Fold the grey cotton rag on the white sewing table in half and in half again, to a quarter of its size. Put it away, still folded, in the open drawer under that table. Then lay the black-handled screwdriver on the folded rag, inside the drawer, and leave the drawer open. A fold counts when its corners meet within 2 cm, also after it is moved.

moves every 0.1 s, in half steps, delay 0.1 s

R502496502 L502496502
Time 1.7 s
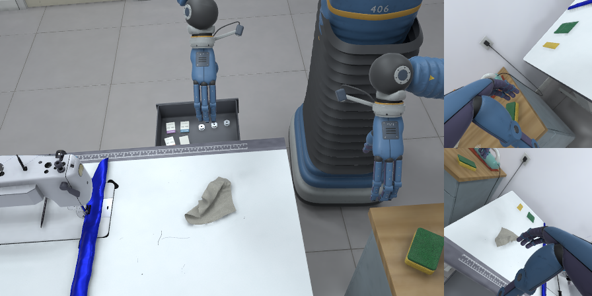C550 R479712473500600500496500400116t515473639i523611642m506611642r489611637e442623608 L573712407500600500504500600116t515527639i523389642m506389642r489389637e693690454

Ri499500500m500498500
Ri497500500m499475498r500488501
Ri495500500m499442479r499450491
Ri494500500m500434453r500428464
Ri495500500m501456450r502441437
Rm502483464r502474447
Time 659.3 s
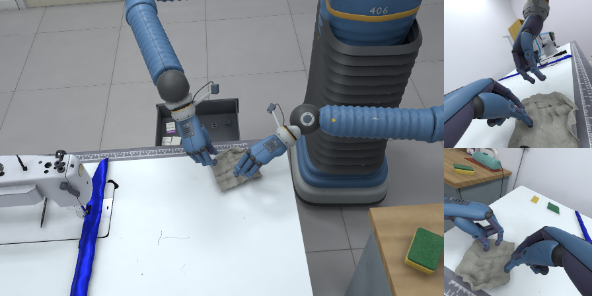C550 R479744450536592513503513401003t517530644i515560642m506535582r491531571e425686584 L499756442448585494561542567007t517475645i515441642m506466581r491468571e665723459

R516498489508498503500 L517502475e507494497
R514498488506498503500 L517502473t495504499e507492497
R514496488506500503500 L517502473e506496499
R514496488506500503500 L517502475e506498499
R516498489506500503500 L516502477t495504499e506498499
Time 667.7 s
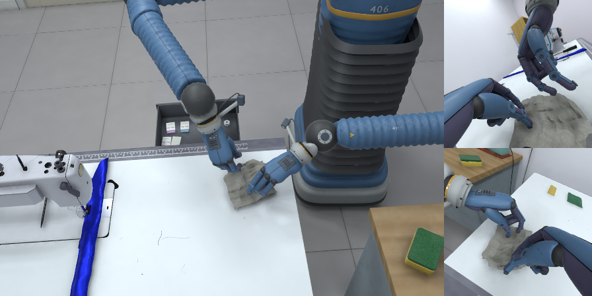C550 R497747448536588532504533406005t516527644i515559642m506535581r491531571e427680566 L507756428448585494561542567008t515476644i515441642m506466581r491468571e672717457

R554512530512500502500
R548516527510500500500
R535520521508500499500
R520524514
R511526508 L500508502
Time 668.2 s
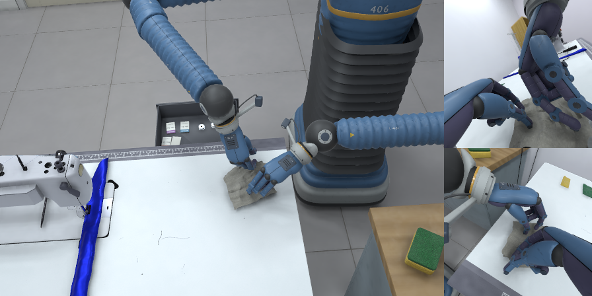C550 R508752455536585539504541409005t516527644i515559642m506534582r491531571e427680562 L507756428448585494561542567008t515476644i515441642m506466581r491468571e672717457

R507520505 Lt496506499
R509510508e501496494 L502506500e492510501
R512502510 Lt496506500e494514499
R514498513
R514498515m500500499
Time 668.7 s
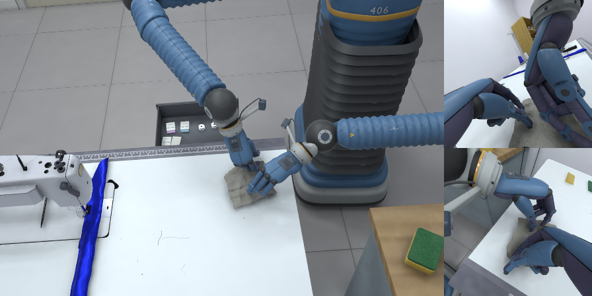C550 R510757457536585539504541409004t516527644i515558642m506534581r491531571e427680562 L507756428448585494561542567008t515476644i515441642m506466581r491468571e672718457

R511496516i500501500
R509498518t498497500 Lt495506499
R509498518
R506496511
Rt499499500i500500501
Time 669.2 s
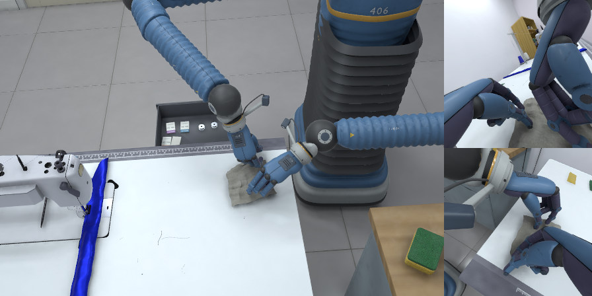C550 R512756461536585539504540409007t516525644i515559642m506534581r491531571e427682564 L507756428448585494561542567008t515476644i515441642m506466581r491468571e672718457

hold
Lt495505499
hold
hold
R502498500
Ri500500499
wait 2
L500508502
Ri500500501
R502490500 L502506500
R500476500
R493470493
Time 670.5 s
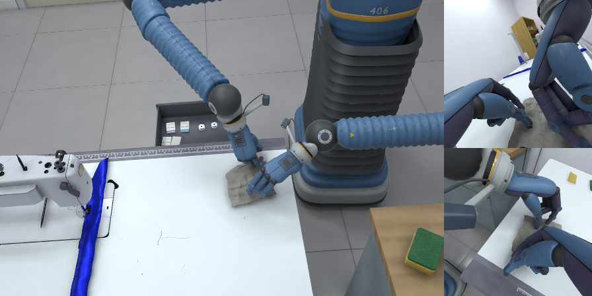C550 R512756461536585539504541409007t516525644i515559642m506534581r491531571e427682564 L507756428448585494561542567008t515476644i515441642m506466581r491468571e672718457

R480474478e500488488 L502508502
R468482464
R463490457 L500508500
R459494454
R458494452
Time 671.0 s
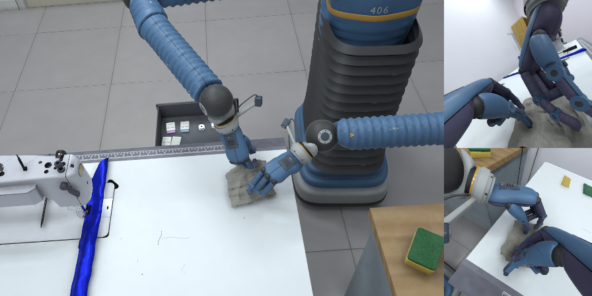C550 R506751454536585539504541409007t516525644i515559643m506534581r491531571e427679562 L507756428448585494561542567007t515476644i515441642m506466581r491468571e672718457

R461496454
R463498459 L502506500
R471504468t500499499
R485514481m500500501
R493520495e502498486
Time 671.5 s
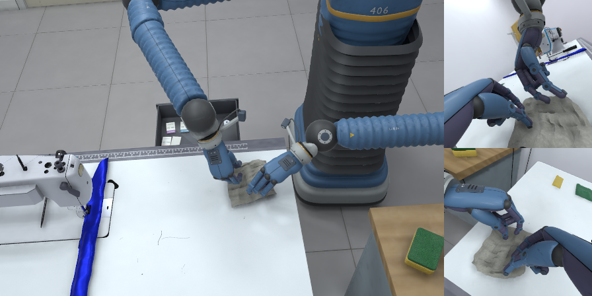C550 R495752442536584540504541409006t516525644i515559643m506534581r491531571e429679556 L507756428448585494561542567008t515476644i515441642m506466581r491468571e672718457

R495520503t499497499 L500508500
R493514507
R486506512 L502506502
R481500515
R479498516m500500499 L500508500
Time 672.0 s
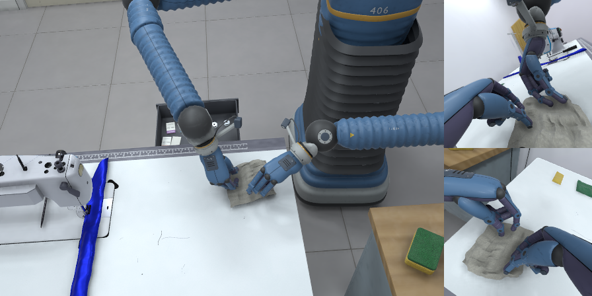C550 R493757442536585539504541409004t517527644i516558642m506534582r491531571e429679556 L507756428448585494561542567007t515476644i515441642m506466581r491468571e672718457

R481498515t498497500i499501500
R481498515i499502500 L502506500
R479498515 Lt496506499
R479498515
R486498512i499501500 L500508500
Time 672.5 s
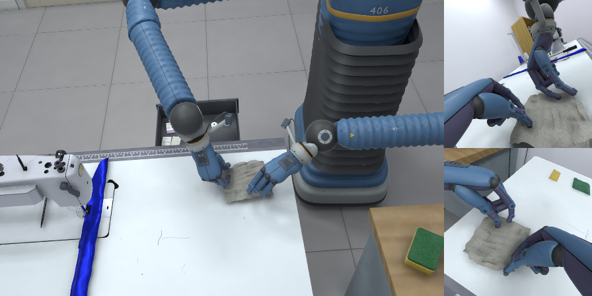C550 R487757446536585539504540409006t516525644i515559642m506534581r491531571e427681562 L507756428448585494561542567007t515476644i515441642m506466581r491468571e672718457

R492500509 L502506500
hold
hold
R502498502i499501501 L502508500t494507499
R502490502
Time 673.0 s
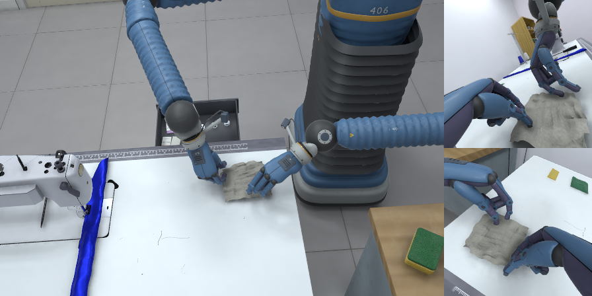C550 R485757447536585539504540409007t516525644i515559642m506534581r491531571e427681563 L507756428448585494561542567007t516475644i515441642m506466581r491468571e672718457

R502478502 Lt494508499
R502470498498500500500i500499500 L500508500
R505466495496498499500
R506470491488496498500 L502508500
R504476487479494494500
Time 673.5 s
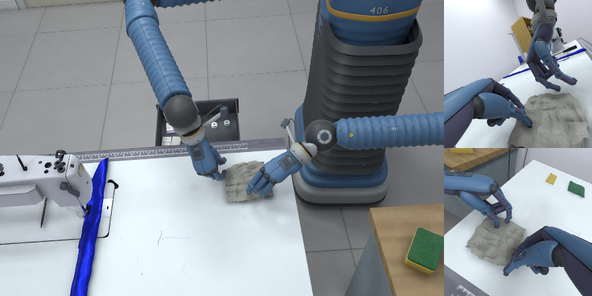C550 R485751446536585538505538408007t516525644i515560643m506534581r491531571e427681564 L507756428448585494561542567007t515475644i515441642m506466581r491468571e672718457

R505482485473494493500 Lt494508499
R505482483471492493500
R507484481471492491500 Lt494509499
R507486481471492491500
R505488485475494493500t499499499m500501500
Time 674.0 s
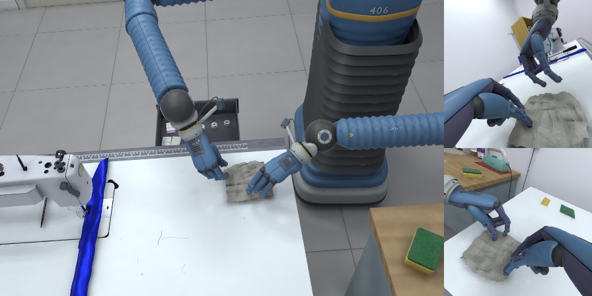C550 R486747440540590518514514402007t516525644i515560643m506534581r491531571e426683570 L507756428448585494561542567007t515475644i515441642m506466581r491468571e672718457

R504490491483496495500
R503494494491498496500m500501501
Rt499497499
hold
hold
R502496500t499495499i500501500 L502492500t494514499i500496500
